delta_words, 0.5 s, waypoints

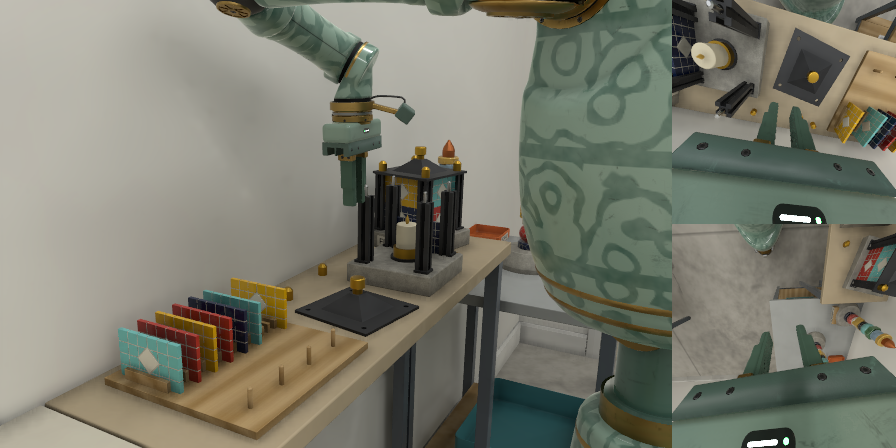R 500 7 1184, -1 100 1, -94 -1 33, 34. L 29 209 988, 3 100 0, -51 2 -86, 18. Base. Camera 379, 0 25 97, 100 0 0

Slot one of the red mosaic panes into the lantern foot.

R right 0 tipaway 0 L left 125 down 40 near 147 tipleft 1 B500500500
